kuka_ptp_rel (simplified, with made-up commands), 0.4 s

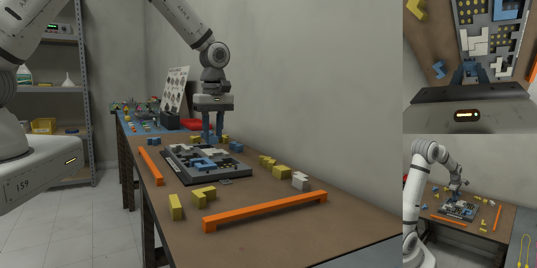R joints -25 33 102 0 45 88, 550 225 64, 1 0 -100, -89 -46 0, 30. Torso joints 437. Camera 583 -454 221, -9 97 -22, 99 10 2

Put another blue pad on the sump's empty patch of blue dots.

PTP_REL {A1 0.00, A2 1.15, A3 0.24, A4 0.00, A5 -1.37, A6 -0.49}
GRIP(26.6)
